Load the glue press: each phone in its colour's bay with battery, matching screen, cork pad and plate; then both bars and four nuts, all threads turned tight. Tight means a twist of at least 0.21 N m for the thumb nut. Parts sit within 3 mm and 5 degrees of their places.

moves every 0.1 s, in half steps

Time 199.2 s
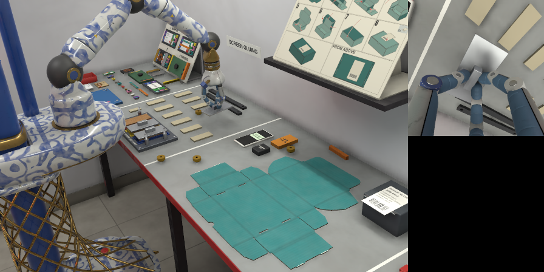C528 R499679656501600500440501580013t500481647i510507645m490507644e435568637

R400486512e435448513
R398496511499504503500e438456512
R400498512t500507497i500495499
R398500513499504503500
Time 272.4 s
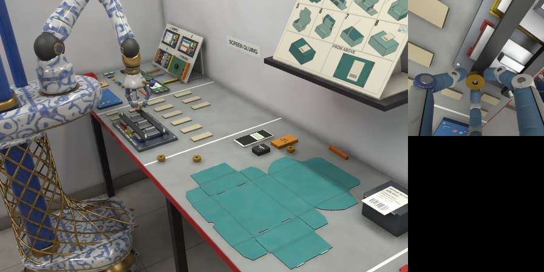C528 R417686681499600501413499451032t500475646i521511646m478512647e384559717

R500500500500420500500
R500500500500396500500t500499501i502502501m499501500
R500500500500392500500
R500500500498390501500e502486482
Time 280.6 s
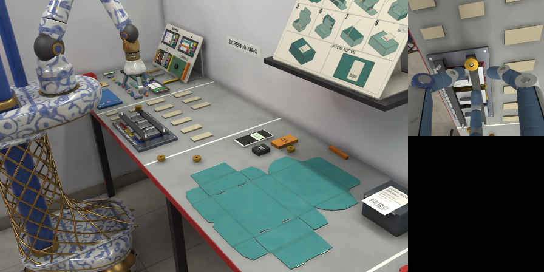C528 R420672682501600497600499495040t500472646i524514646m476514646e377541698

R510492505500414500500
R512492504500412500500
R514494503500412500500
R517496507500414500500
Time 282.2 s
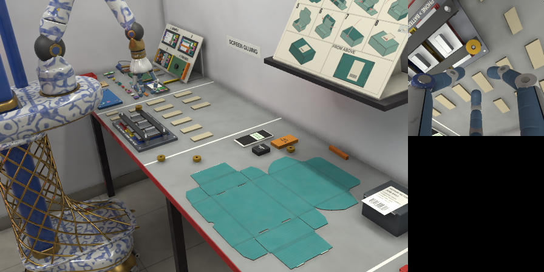C528 R427670681503600499556499583040t500472646i524514646m476514646e381539686

B501476500
B501471500
B501465500
B500461500
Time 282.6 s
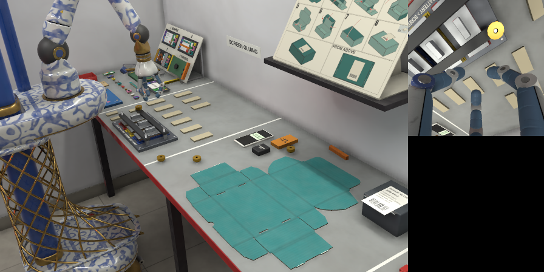C528 R434670669503600499556499583040t500472646i524514646m476514646e388539675

B501457500
B501453500
B501449500
B501446500
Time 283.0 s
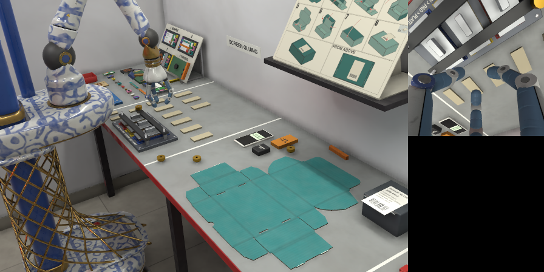C528 R445670651503600499556499583040t500472646i524514646m476514646e399539658

B501443500
B501442500
B501441500
R500498500 B501440500
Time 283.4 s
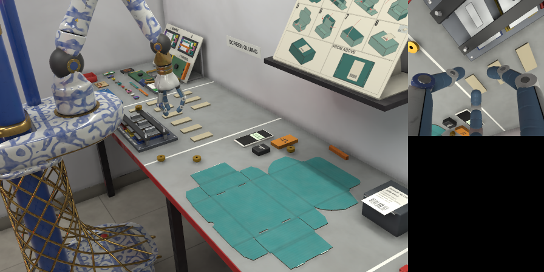C528 R458670629503600499556499583040t500472646i524514646m476514646e412539636

B501439500
B501440500
B501442500
B501443500
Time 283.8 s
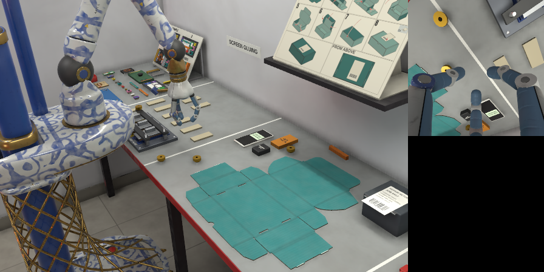C528 R472670606503600499556499583040t500472646i524514646m476514646e425539613

B501445499
B501447499
B501450500
B501454500
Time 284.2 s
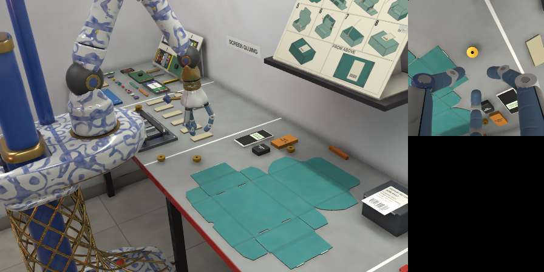C528 R484670586503600499556499583040t500472646i524514646m476514646e437539593

B501458500
B500463500
B500468500
B500473500
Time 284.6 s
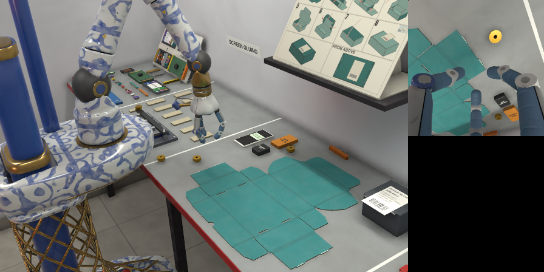C528 R492670573503600499556499583040t500472646i524514646m476514646e446539578

B501478500
B501484500
B500489500
hold
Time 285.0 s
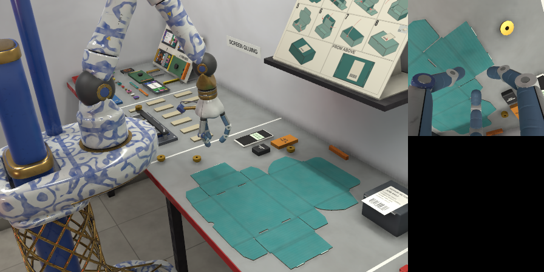C528 R495670567503600499556499583040t500472646i524514646m476514646e450539572

hold
hold
hold
hold
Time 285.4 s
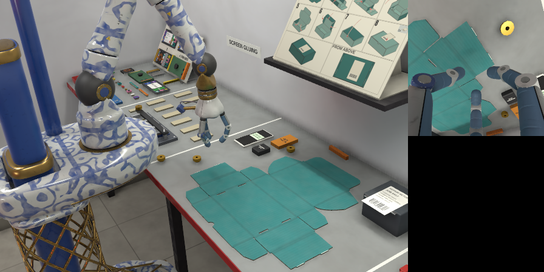C528 R495670567503600499556499583040t500472646i524514646m476514646e450539572

R500502500
R500514500e500514500
R500530500e498532501
R500538500e497540499
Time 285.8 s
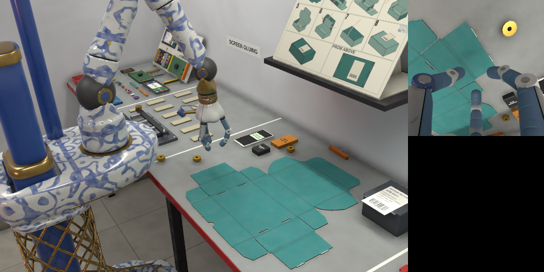C528 R495675568503600499556499583040t500472646i524514646m476514646e450542572

R500534500e497536499
R500522500e497524499
hold
hold
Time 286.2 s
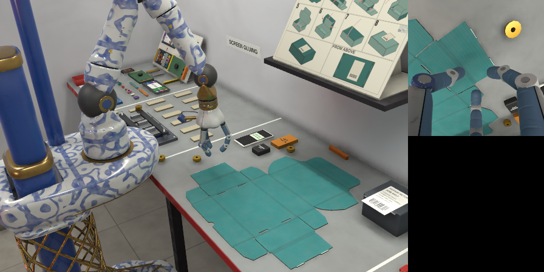C528 R495679568503600499556499583040t500472646i524514646m476514646e450548572

hold
hold
hold
Re496504518
Re491510541
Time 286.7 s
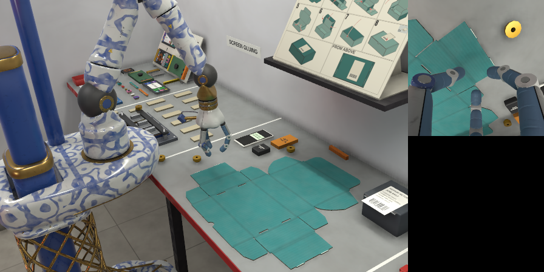C528 R495679567503600499556499583040t500472646i524514646m476514646e450548573

R500500500e487516553
Re485522559
Re484526563
Re485532569
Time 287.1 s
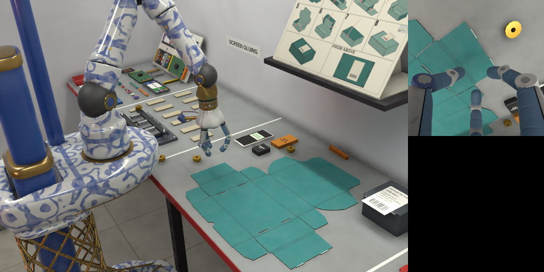C528 R495679567503600499556499583040t500472646i524514646m476514646e447552586

Re482542574
Re482552579
Re482564581
R498502501e482578585
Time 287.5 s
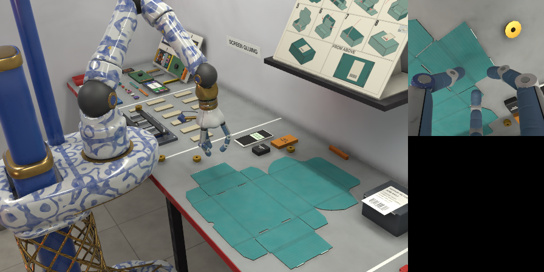C528 R495679567503600499556499583040t500472646i524514646m476514646e443563603

Re483590583
R500500500e485604578
Re489616570
Re493624558
